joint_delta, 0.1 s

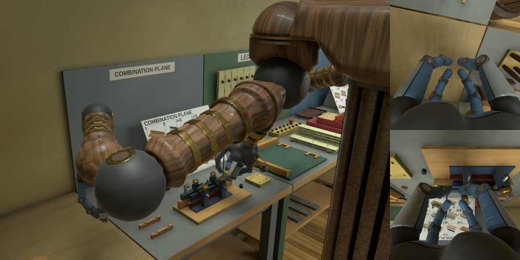R joints 21 74 -114 134 33 -95 66, 474 41 119, 50 7 -86, 52 78 36, 34, tips 0 -27 179, 26 -2 179, 0 27 179, -28 0 179. L joints 107 79 -99 125 75 -89 81, 398 572 169, 0 0 -100, -47 -88 0, 25, tips 0 22 179, 23 0 179, 0 -23 179, -22 0 179. Torso joints 395. Base. Camera -450 874 728, 76 -55 -33, -58 -81 1

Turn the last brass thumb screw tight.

R434482532456515480508499t500500500i502501500m500500500r500500499 L500500499499500500499501t500500500i500500500m500500500r500500500 B500500499
